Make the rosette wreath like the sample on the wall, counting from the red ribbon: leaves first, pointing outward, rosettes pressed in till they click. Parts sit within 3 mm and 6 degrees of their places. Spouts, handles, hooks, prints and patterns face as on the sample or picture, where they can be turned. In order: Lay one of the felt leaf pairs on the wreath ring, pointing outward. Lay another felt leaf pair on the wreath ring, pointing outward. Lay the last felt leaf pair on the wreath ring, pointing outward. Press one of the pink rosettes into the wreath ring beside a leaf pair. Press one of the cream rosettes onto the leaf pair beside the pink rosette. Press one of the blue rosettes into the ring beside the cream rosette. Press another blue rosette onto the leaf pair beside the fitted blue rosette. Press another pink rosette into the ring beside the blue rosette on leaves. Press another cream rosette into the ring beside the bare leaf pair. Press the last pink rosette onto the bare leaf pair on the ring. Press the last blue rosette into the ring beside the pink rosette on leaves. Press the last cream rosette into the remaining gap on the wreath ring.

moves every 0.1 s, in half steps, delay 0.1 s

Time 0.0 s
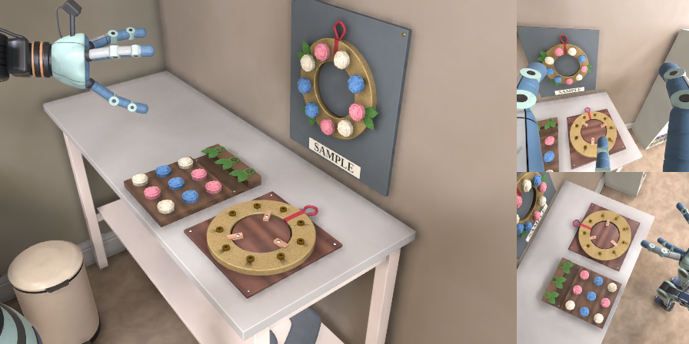C533 R446584468595517526517541411142t500418647i571541647m429541647e388536374

hold
B500502500
B501506500
B503512500
B505518500
B506524500
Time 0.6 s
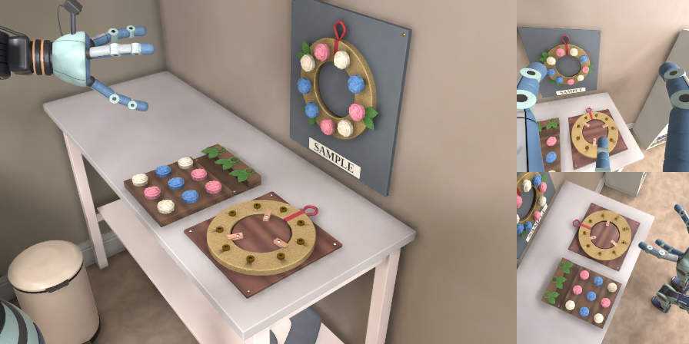C533 R446584473595517526517541411142t500418647i571541647m429541647e388536378

B506528501
B507532501
B508534501
B508534500
B508534500
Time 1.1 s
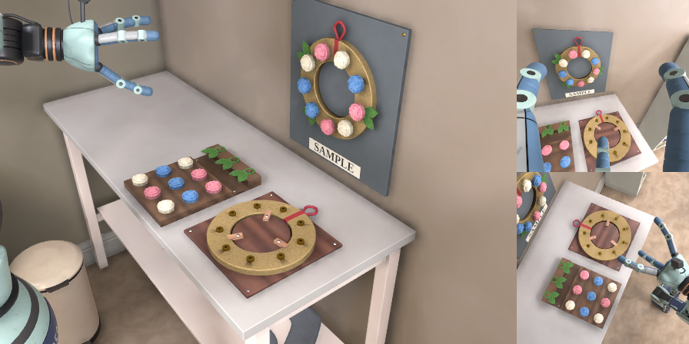C533 R445584489595517527518541411142t500418647i571541647m429541647e387536392

B508533501
B507531501
B506528500
B506524500
B505518500
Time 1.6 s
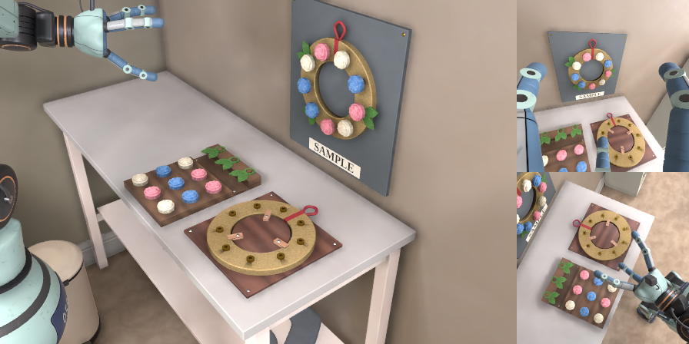C533 R444584507595517527518541411142t500418647i571541647m429541647e386536411

B503513500
B501507500
hold
hold
hold
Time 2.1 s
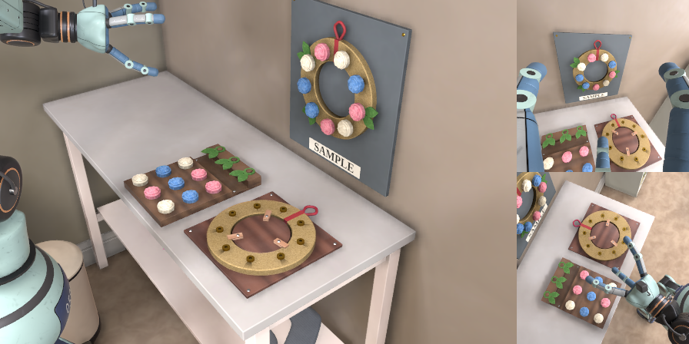C533 R444584512595517527518541411142t500418647i571541647m429541647e386536417

hold
hold
R504506502502504503500t500511500i491495500m509495500
R509512504505508509500t500512500i490494500m510494500
R517522509511514515500t500510499i491495499m509495499
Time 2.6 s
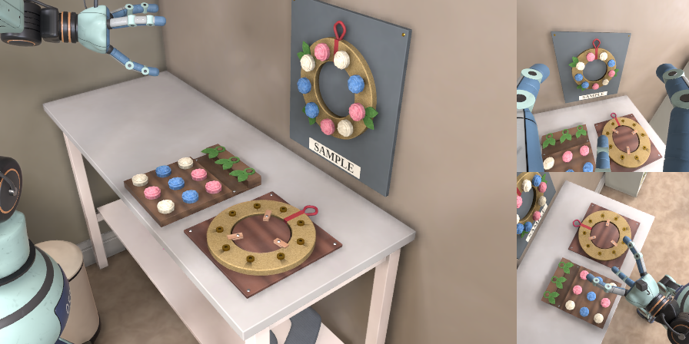C533 R445586512595520524514544411129t500427647i563536647m437536647e386535419

R523534512516520523500t500507499i491495499m509495499
R528546516521528529500t500506500i490494500m510494500
R531554517525534532500t500506500i489494500m511494500
R529558518525536532500t500506500i489494500m511494500
R527560519527538531500t500507500i490494500m510494500
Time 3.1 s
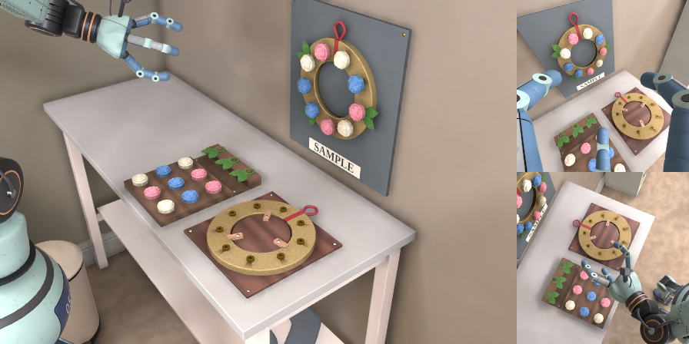C533 R452597515592539507482558421102t500437647i550529647m450529647e386534432

R527564519529542530500t500508500i496497500m504497500
R525564520529542527500t500508500i496497500m504497500
R524564521529542527500t500509500i496498500m504498500
R521564520528542525500t500504500i499500500m501500500
R521564520529542523500t500507500i487493498m513493498
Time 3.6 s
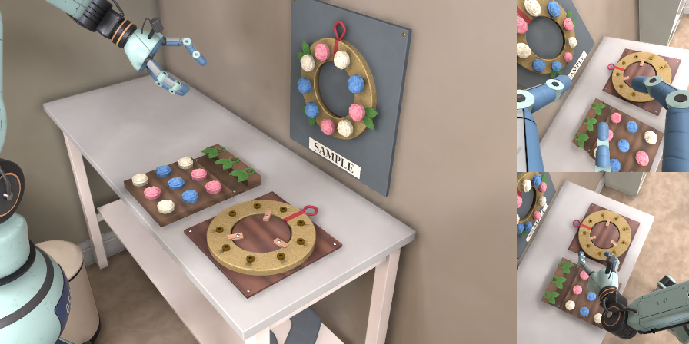C533 R458616520577563487439565455081t500450647i541524647m459524647e391536452

R520564523528544521500t500504500i499499500m501499500
R520566523527546519500t500512499i487493498m513493498
R521566525527546519500t500501500i505503501m495503501
R521564525526546517500
R523566524528548516500i507504501m493504501
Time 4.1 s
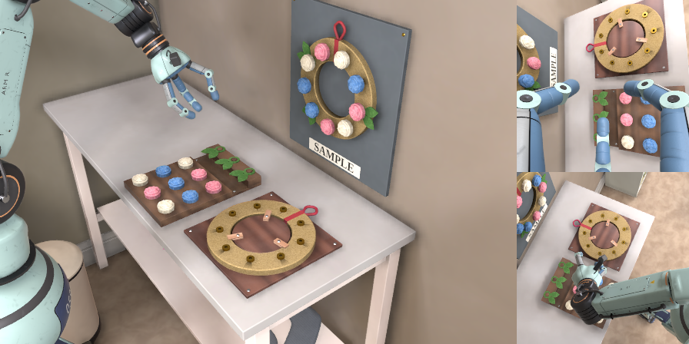C533 R463634526555581477418557503066t500457646i535520646m465520646e399542468

R524566526528548516500t500498500
R524566526525548516500
R526564525524548514500
R527562526524548514500
R528562525523550512500
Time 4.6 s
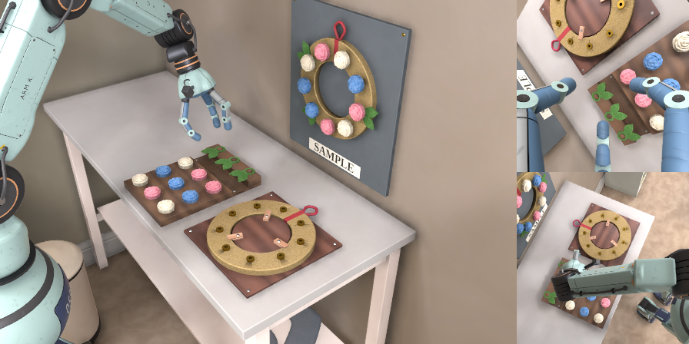C533 R469653533531593478424538553075t500454646i539523647m461523647e411553480

R530564524523550512500
R533564525523550512500
R534560522523550512500
R537560520522552510500
R537558520520550511500
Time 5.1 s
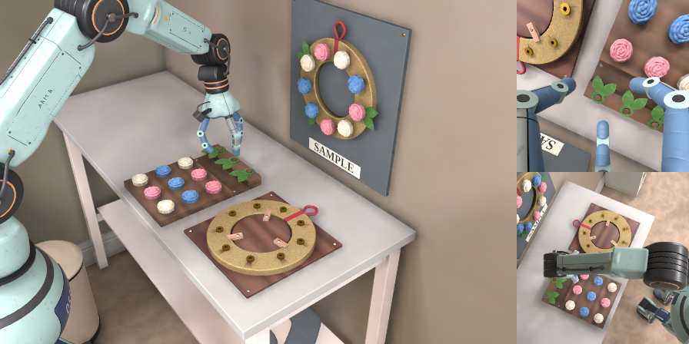C533 R478672541510599490461513591075t500454646i539523647m461523647e425568488

R533550518518544511500
R529540514514536508500
R520528507509524504500
R512518505506514503500
R505508501
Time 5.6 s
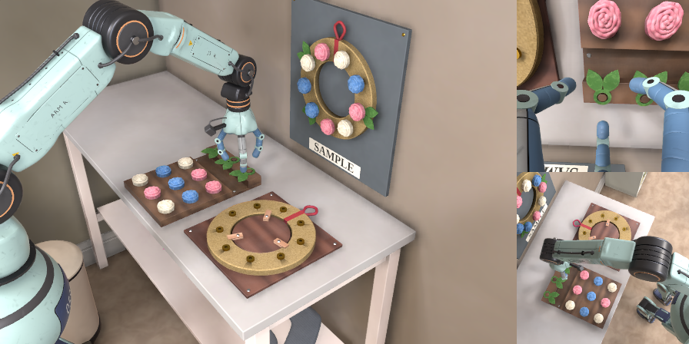C533 R485681545500600500489501599075t500454646i539523647m461523647e433577489

R502502499502502499500
hold
hold
R500504500
R500510500
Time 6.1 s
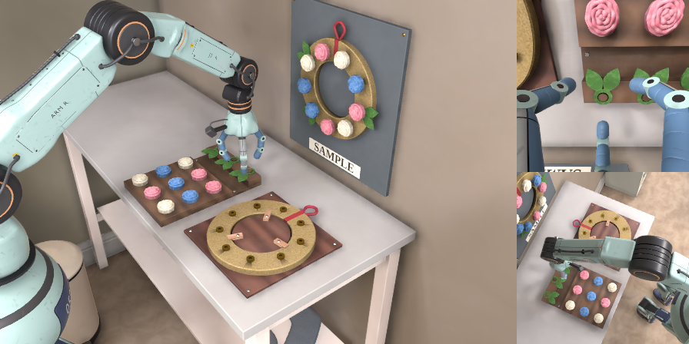C533 R485682545501600500490500600075t500454646i539523647m461523647e433577489

R500522500
R500530500
R500532500
R500530500
R500524500
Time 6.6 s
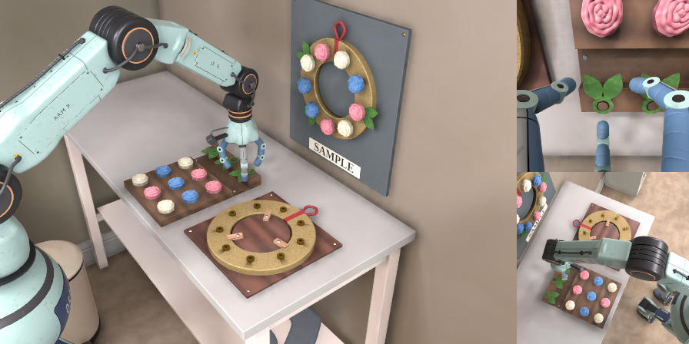C533 R485689545501600500490500600075t500454646i539523647m461523647e434580490

R500514500
R500506500
R500502500
hold
hold
R500502500500498500500
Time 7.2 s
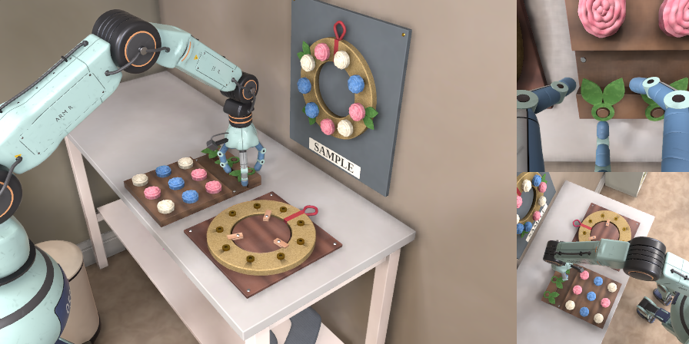C533 R485691545501600500490500600075t500454646i539523647m461523647e435582491

hold
R500502500
hold
hold
hold
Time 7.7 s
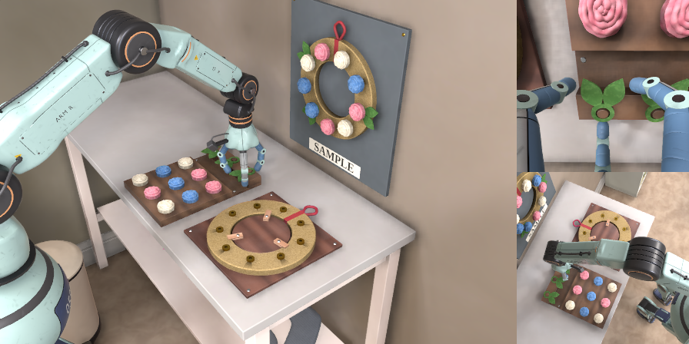C533 R485692545501600500489500599075t500454646i539523647m461523647e435582491

Rt500508500i493496500m502499500
hold
hold
hold
hold
hold
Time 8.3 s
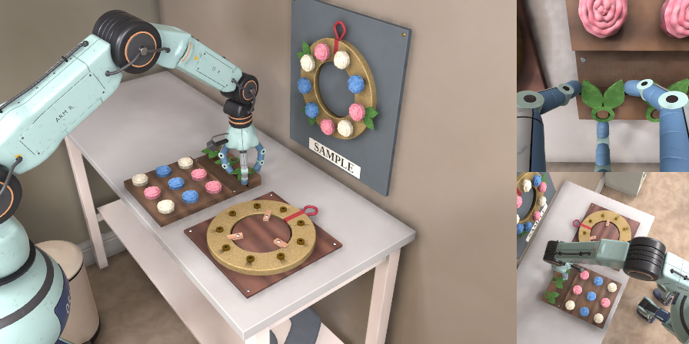C533 R485692545501600500489500599064t500462646i533519647m462522647e435582491

hold
hold
hold
R500492500
R500482500
R500470500
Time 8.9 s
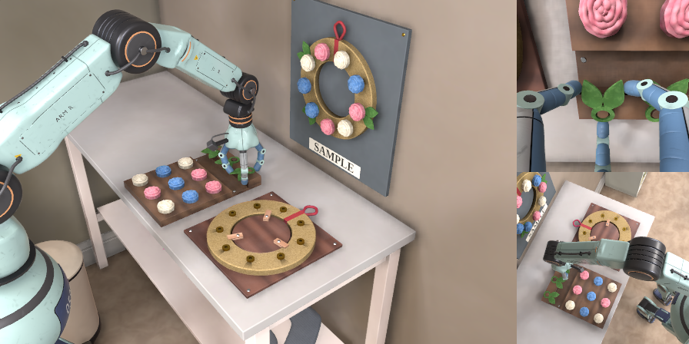C533 R485691545501600500489500599064t500462646i533519647m462522647e435582491

R501462497500504500500
R502468492498514501500
R504484486498528501500
R507494480498544501500
R508498474497554499500
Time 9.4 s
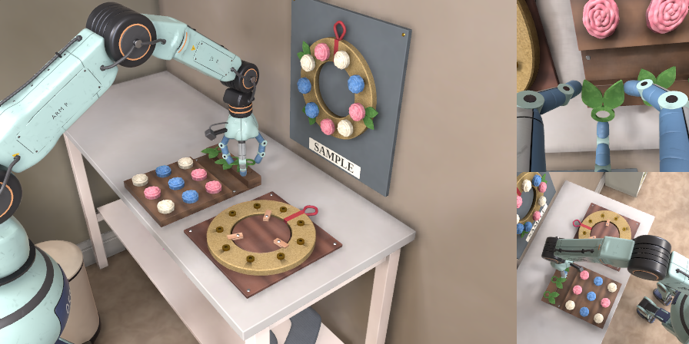C533 R486684543501600500501500600064t500462646i533519647m462522647e434578489

R510500469497560499500
R510500469497564499500
R509500467496564498500
R510500469498562497500
R510500469498564497500
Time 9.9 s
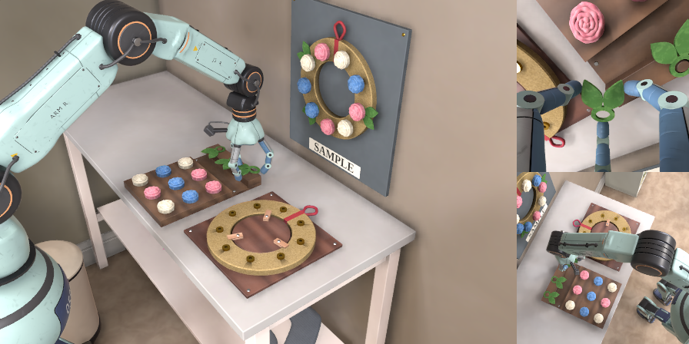C533 R488684535500600497554502584064t500462646i533519647m462522647e435576486

R510500469496564498500
R510500469496564498500
R510500469498564497500
R510500469497564495500
R508500470497564495500
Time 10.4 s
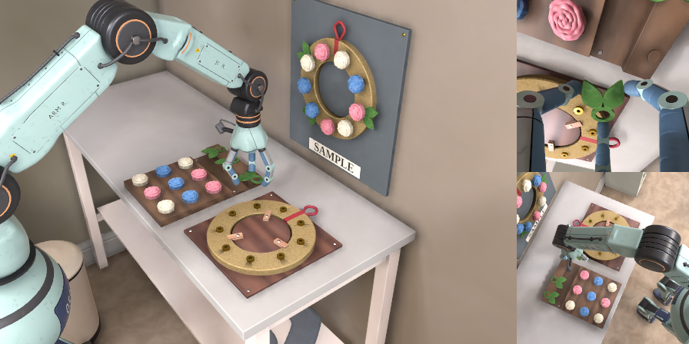C533 R491684526501600494593502537064t500462646i533519647m462522647e436574482

R508504470497564495500
R510510469497562495500
R509520472497558495500
R507524475497552495500
R505520481500538496500
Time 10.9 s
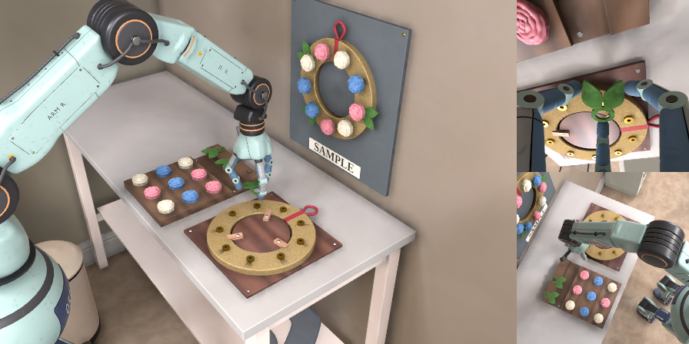C533 R493686518501600491598497479064t500462646i533519647m462522647e438573479

R504514486501522497500
R501506495499510498500
R500502500
R499500503500500500500
R500500500
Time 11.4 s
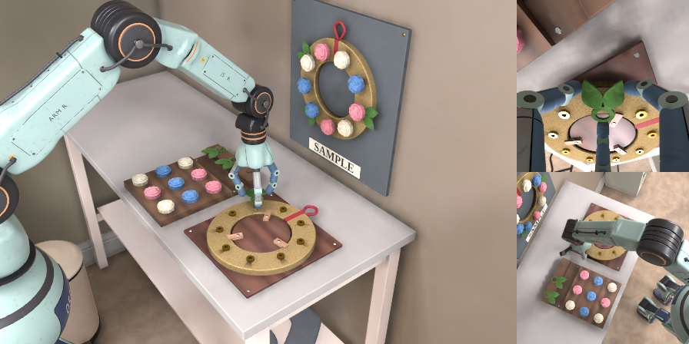C533 R494689515502600490591495460064t500462646i533519647m462522647e439574479

hold
R500502500
R501504502
R501508502
R500514500
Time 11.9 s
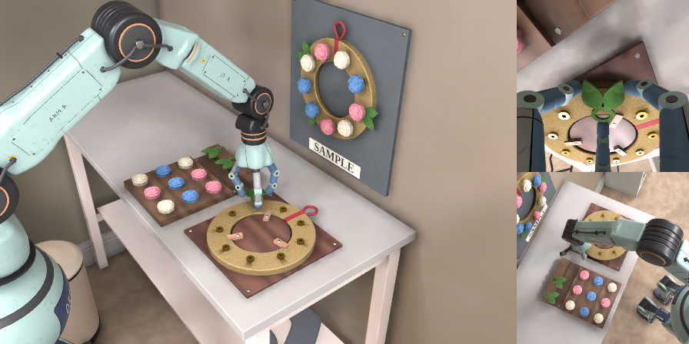C533 R494690515501600491591495460064t500462646i533519647m462522647e439575479

R498514501
R498512501
R500506500
hold
hold
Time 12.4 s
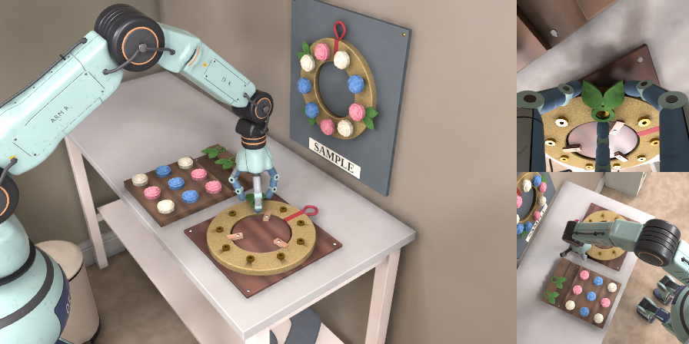C533 R494692515501600490591495460064t500462646i533519647m462522647e440576480

Rt500493500i506503500m492504500
Rm483510499
Ri505503500m483510499
Rm494504500
Rm502499500
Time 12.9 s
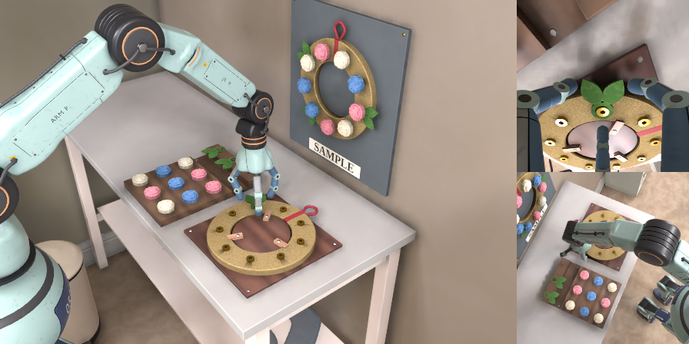C533 R494693515501600491591495460082t500456646i538522647m449530646e440576479

hold
Rm503498500
hold
hold
R500492500t500499500i501501500m509495500
R500480500t500503500i496498499m506497500
